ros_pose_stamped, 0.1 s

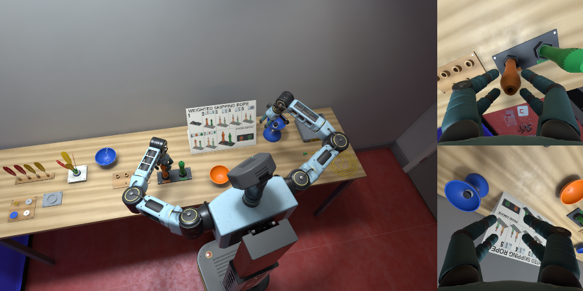R 492 -345 322, 24 10 -97, -39 92 0, 42, tips 19 -29 131, 19 29 131, -19 29 131, -19 -29 131. L 532 248 140, 1 1 -100, -57 -82 -1, 34, tips 19 25 132, 19 -25 131, -19 -25 131, -19 25 131. Base. Camera -270 316 1541, 49 -24 -84, -39 -92 4
right_pose: {position: {x: 0.4922, y: -0.3455, z: 0.3218}, orientation: {x: -0.198, y: 0.971, z: 0.024, w: 0.130}}
right_gripper: {position: 0.0419}
right_thumb: {thumb_x: 0.0189, thumb_y: -0.0289, thumb_z: 0.1313}
right_index: {index_x: 0.0186, index_y: 0.0292, index_z: 0.1309}
right_middle: {middle_x: -0.0186, middle_y: 0.0289, middle_z: 0.1307}
right_ring: {ring_x: -0.0186, ring_y: -0.0293, ring_z: 0.1306}
left_pose: {position: {x: 0.5318, y: 0.2475, z: 0.1396}, orientation: {x: -0.955, y: 0.298, z: -0.003, w: 0.006}}
left_gripper: {position: 0.0344}
left_thumb: {thumb_x: 0.0188, thumb_y: 0.0253, thumb_z: 0.1316}
left_index: {index_x: 0.0186, index_y: -0.0253, index_z: 0.1312}
left_middle: {middle_x: -0.0186, middle_y: -0.0250, middle_z: 0.1306}
left_ring: {ring_x: -0.0186, ring_y: 0.0250, ring_z: 0.1311}
base: {forward: 0.0000, left: 0.0000, turn_left: 0.000}

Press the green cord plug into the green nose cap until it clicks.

right_pose: {position: {x: 0.4920, y: -0.3455, z: 0.3219}, orientation: {x: -0.198, y: 0.971, z: 0.024, w: 0.130}}
right_gripper: {position: 0.0417}
right_index: {index_x: 0.0186, index_y: 0.0290, index_z: 0.1308}
right_middle: {middle_x: -0.0186, middle_y: 0.0287, middle_z: 0.1307}
left_pose: {position: {x: 0.5319, y: 0.2475, z: 0.1639}, orientation: {x: -0.955, y: 0.298, z: -0.003, w: 0.006}}
left_gripper: {position: 0.0341}
left_thumb: {thumb_x: 0.0186, thumb_y: 0.0259, thumb_z: 0.1317}
left_index: {index_x: 0.0186, index_y: -0.0257, index_z: 0.1315}
left_middle: {middle_x: -0.0186, middle_y: -0.0254, middle_z: 0.1313}
left_ring: {ring_x: -0.0186, ring_y: 0.0248, ring_z: 0.1311}
